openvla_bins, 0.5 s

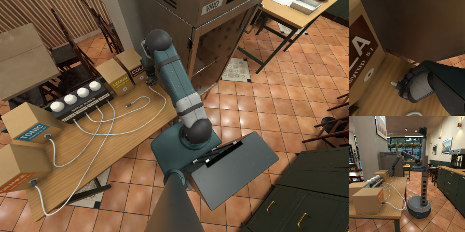R -215 -266 968, -60 45 66, 72 -8 69, 12, tips 15 33 124, 23 61 125, 6 59 125. Base. Camera 1644, 0 -39 -92

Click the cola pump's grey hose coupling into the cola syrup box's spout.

126 124 129 127 129 130 0 127 124 130 129 130 128 128 130 129 128 128 128
